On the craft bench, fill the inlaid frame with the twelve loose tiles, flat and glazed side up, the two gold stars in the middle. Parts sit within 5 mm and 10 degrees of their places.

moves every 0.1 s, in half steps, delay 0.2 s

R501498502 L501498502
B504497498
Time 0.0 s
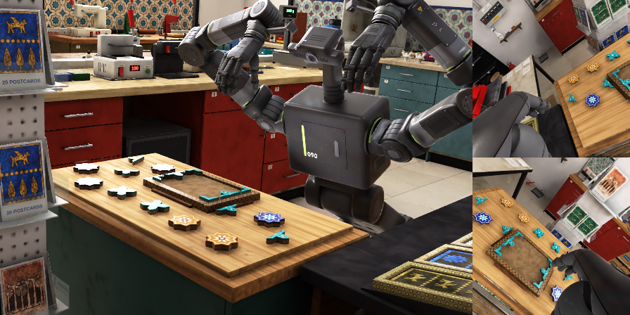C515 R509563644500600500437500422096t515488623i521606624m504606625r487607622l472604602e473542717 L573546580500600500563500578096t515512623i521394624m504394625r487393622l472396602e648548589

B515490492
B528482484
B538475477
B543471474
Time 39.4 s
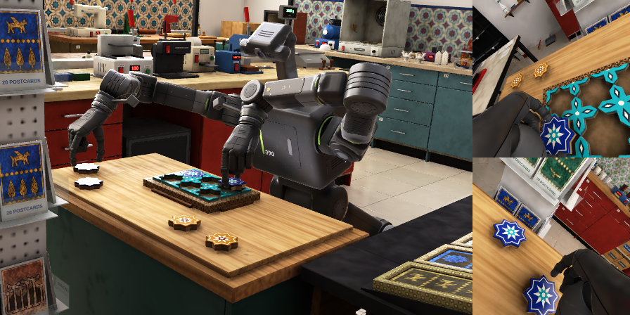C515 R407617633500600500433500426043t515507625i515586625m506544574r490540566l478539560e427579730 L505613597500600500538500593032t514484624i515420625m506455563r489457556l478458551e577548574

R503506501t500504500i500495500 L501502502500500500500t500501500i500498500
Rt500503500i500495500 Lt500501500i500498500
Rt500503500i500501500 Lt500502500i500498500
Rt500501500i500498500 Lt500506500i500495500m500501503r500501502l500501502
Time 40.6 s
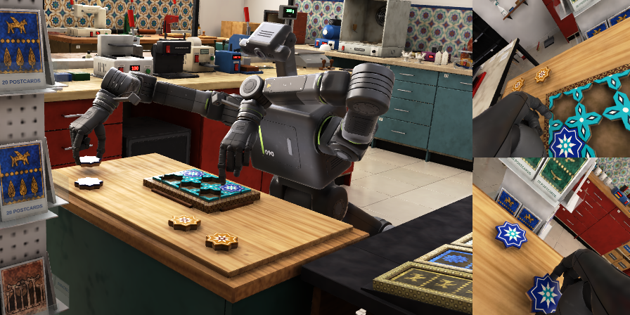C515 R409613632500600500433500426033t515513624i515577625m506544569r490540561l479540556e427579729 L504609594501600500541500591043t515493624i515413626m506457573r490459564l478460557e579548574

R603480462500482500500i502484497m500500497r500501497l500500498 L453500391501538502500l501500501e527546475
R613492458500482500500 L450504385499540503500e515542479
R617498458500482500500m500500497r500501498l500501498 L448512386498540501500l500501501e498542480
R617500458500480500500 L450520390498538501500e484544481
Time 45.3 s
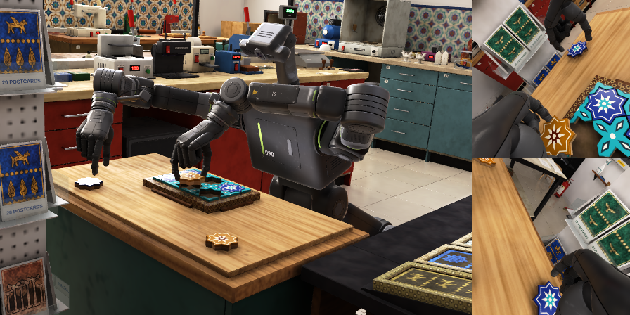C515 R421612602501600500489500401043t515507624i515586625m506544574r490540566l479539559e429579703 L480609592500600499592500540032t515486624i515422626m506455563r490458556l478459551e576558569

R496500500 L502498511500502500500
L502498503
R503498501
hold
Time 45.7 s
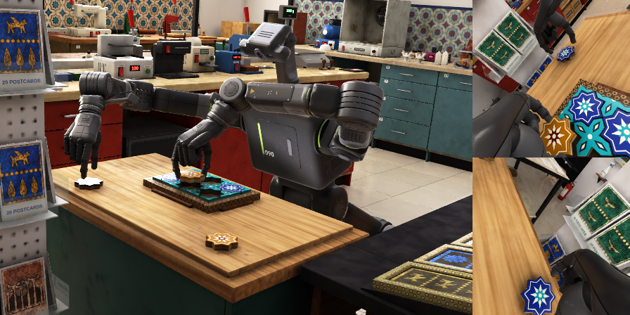C515 R416613601501600500492500400043t515507624i515586625m506544574r490540566l479539559e429581701 L480610598500600500592500538033t514486624i515422626m506455563r490458556l478458551e573557570

hold
hold
hold
R503496501 L502498499
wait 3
R501506502 L501504502
R501516502 L501510502501498502500
R501524502 L501514502
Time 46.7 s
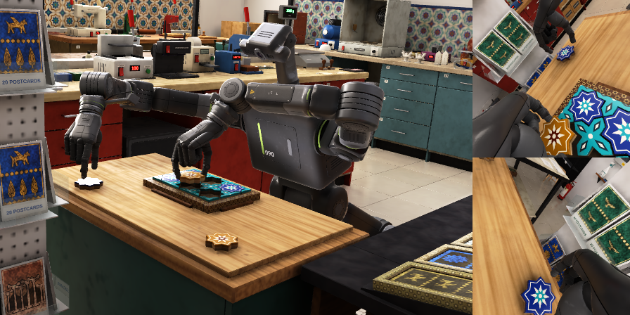C515 R416613601501600500492500400043t515507624i515586625m506544574r490540566l479539559e429581701 L480610597500600500592500538033t514486624i515422626m506455563r490458556l478458551e573557570

R503524501499498503500t500502500i500498500 L503514501t501487498i502513498r500499500
R503518501t500504500i500495500 L503510501t500496500i500504500
R501512502500500500500t500504500 L501504502t500501500i500499500r500501500
R501506502t500504500i500495500 L501500502t500501500i500499500r500501500
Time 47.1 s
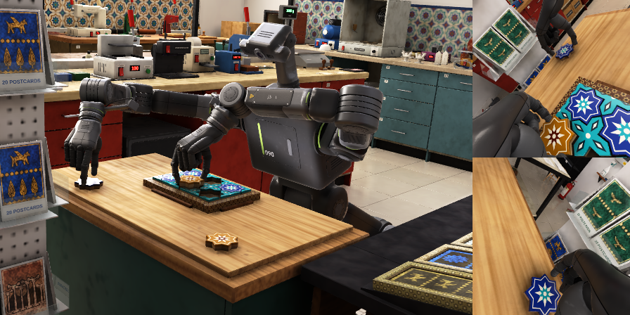C515 R416619601500600500493500400042t515508624i515585625m506544574r490540566l479539559e429584701 L480614597500600500592500539033t514486624i515421626m506455563r490458556l478458551e573559569

Rt500504500i500495500 L501500502t500502500i500498500
R503498501i500495500 Lt500502500i500498500
Rt500499500i500499500 Lt500505500i500494500m500500502r500500501l500501501
Rt500505500i500495500m500500499r500500499 L503496501t501505500i500494500m500501506r500502503l500500503
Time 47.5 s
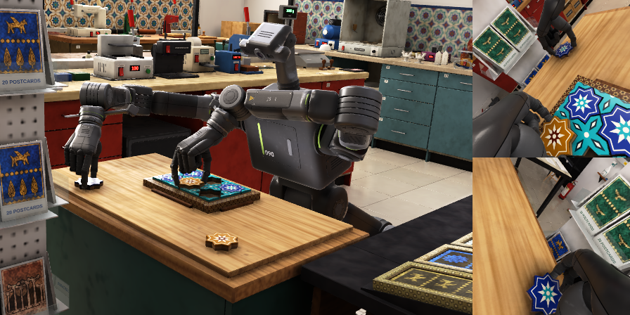C515 R416620601500600500493500400035t515512624i515580626m506544574r490540566l479539559e429585701 L480615597500600500592500539036t514488624i515419626m506455563r490458556l478458551e573559569

Rt501512499i501489499m500500497r500500497l500500498 L502492499t501503500m500502507r500501506l500501503e500490504
R503488501t501517498i501485498l501500497 L502484499i500499500m500501507r500501504l501502506e499490505
R504476500m500500497r500500497 L504474495m500500505r500500503
R515452498500502500500t501517498i502483497m500500497r500500497l501501497 L510466478500496500500m500500504r500500502l500500503
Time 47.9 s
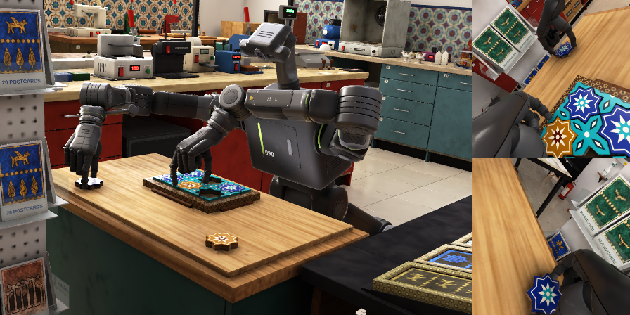C515 R416620601500600500493500400034t515512624i515578626m506544573r490540565l479539559e429585701 L480614597500600500592500539043t515493624i515413626m506456568r490460559l478459553e573558569

R530436496500504500500i502482497m500500497r500500497e507464489 L516462456500492500500r500500502l500500502
R559440490500506500500m500500497r500500497l500500498e509462488 L523474430500488500500r500500502
R587460483500510500500m500500497r500501497l500500498e510468485 L530490410500486500500r500500502
R609478477500512500500 L533498396500484500500r500500502e547520488
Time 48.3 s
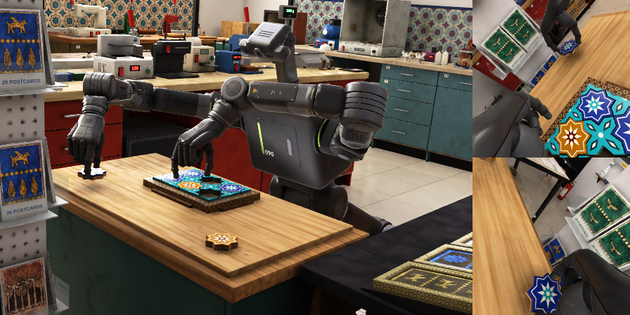C515 R420610600500600500490500400032t515513624i515578626m506544569r490540561l479540555e430578700 L482607590500600500590500543043t515493624i515413626m506457574r490460563l478461558e579557569

R618492476500514500500i502483497m500500497r500501497l500501498 L535500391500484500500
R621496477500514500500 L533496392498482501500
R621498477500514500500 L534498393497482499500
R621498477500514500500t501518497m500501498r500501499l500501499 L533500392499482498500e525518495
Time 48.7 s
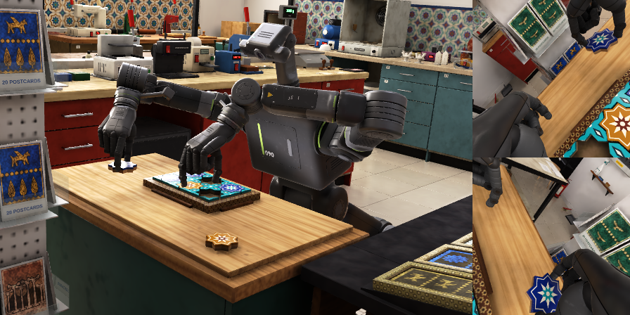C515 R441606596500600500482500402032t515513624i515578626m507544566r490541558l479540553e432573696 L488607570500600501586500552043t515493624i515413626m506457574r490460565l478461559e587561567

R621500477499514498500 L533504392500482500500e519514496
R621506477499514498500 L532510394498484501500e513518495
R618508476500514500500t501517498i501483497r499501499 L532518397498484501500e509518495
R603512481502512499500 L528522411500486500500e500522493
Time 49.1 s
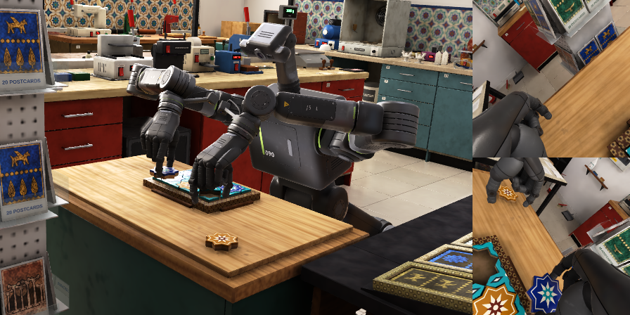C515 R467607590500600500472500404033t515514624i516578626m507545563r490542557l478541551e439568685 L495607546500600501578500563043t515493624i515413626m506457574r490460566l478461559e593565566

R582508486499510498500 L522518428497488499500e497516495
R551504493499508498500 L511512456497492499500
R525500499 L505504481498496501500
L502500496
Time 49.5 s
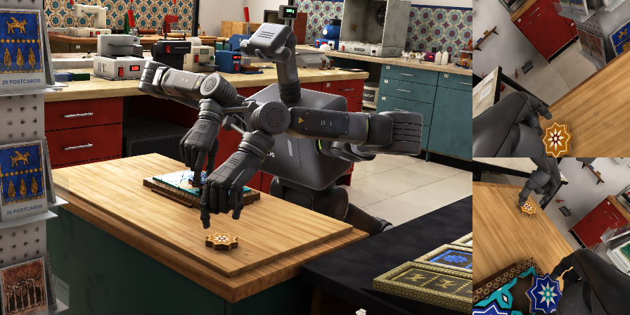C515 R490610585500600500464500407033t515513624i515578625m507545563r490543556l478542551e449564672 L501612526500600501571499571043t515493624i515413626m506457574r490460566l478461559e595569564

R501498502
hold
hold
hold
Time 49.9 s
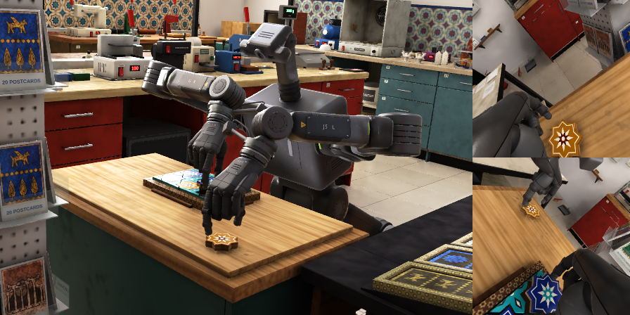C515 R493610585500600500462500408033t515513624i515578625m507545563r489543556l478542551e451564670 L502613523500600500570500572043t515493624i515413626m506457574r490460566l478461559e595570564

hold
R499498505 L499496505
hold
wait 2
R498504501 L499506503
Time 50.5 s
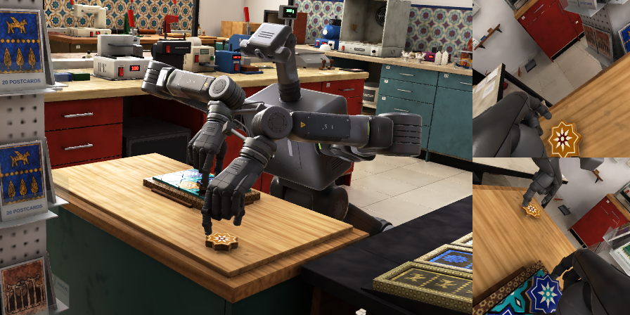C515 R493610585500600500462500407033t515513624i515578625m507545563r489543556l478542551e451564670 L502613523500600500569500572043t515493624i515413626m506457574r490460566l478461559e595570564

R498510501 L499514503
R498514501e502502496 L499522503
R501512502t500513498i501487498 L501524502t500498500
R501508502499500503500t500504500i500496500 L502518503t500496500i500503500
R499506503t500499500i500501500 L500512504t500496500
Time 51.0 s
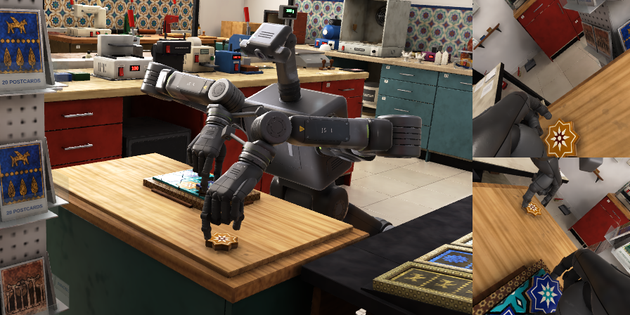C515 R492613585500600500462500408033t515513624i515578625m507545563r489543556l478542551e451565670 L501617523500600500569500572043t515493624i515413626m506457574r490460566l478461559e595571564

R499502503t500499500i500501500 L499506503t500496500i500503500
Rt500499500i500502500 Lt500496500i500504500
Rt500498500i500502500
Rt500495500i500506500m500500502r500499501l500499501 Lt500497500i500504500
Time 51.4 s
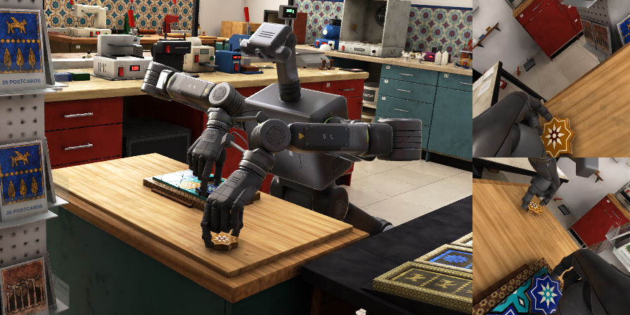C515 R492615585499600500462500407036t515511624i515579626m507545563r489543556l478542551e451565669 L502620523500600500569500572037t515489624i515416626m506457574r490460566l478461559e595572564

R499496503t500496500i500506500m500499506r501497503l500500503 Lt500501500i501500500
R499494503r500498506l500499503 Lt500495499i501506499
R499484503m500500506r500499504l501497504 L500488504t501489499i501512499m500500497r500500497l501500498
R497474507m500500506r500500503l501498505 L500474507t501484498i501516498
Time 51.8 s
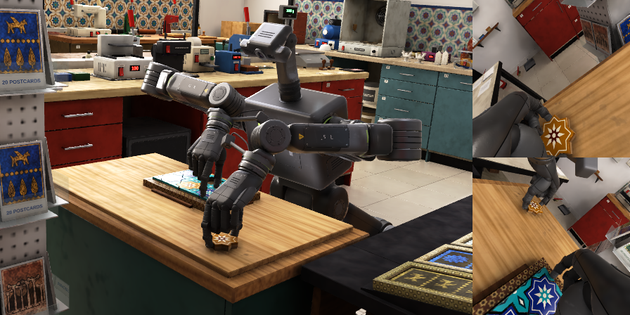C515 R492615585499600500462500407042t515508624i515585626m507544565r490541557l478541552e451565669 L502620523500600500569500572034t515487624i515419626m506457574r490460566l478461559e595572564

R485452518500498500500r500500502l500500503 L499450514500498500500m500500497l501499497
R471432534r500500502l500501503 L498434527499496498500t501483498i501517498m500500497r500500497
R448422554499496498500t500501500m500500501r500500502 L493440558499494498500m500500497l500500498e496470509
R431422572499494498500r500500502e455480581 L490460585500490500500m500500497r500500497l500500498e502468511
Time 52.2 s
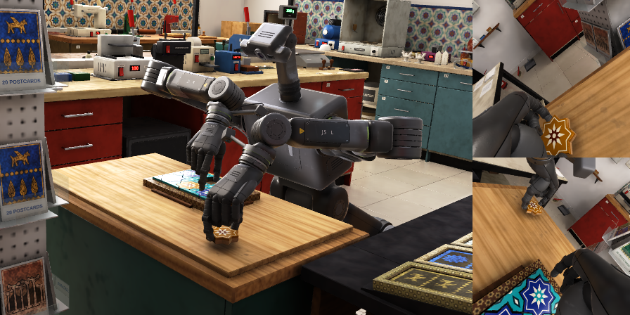C515 R491609586499600500463500407043t515507624i515586626m507544573r490540562l478539558e450563671 L502616524500600500569500572032t515486624i515421625m506457571r491460563l479460557e595571564

R422438579500492500500r500500502e452488592 L489480602500486500500i502516497m500500497r500500497l500500498
R417452583500492500500r500500502l501499501 L487490615500486500500
R417476583502494499500 L489500618502486499500m500500497r499499498l500499498
R415490584503494501500 L487496619502486499500e465466512
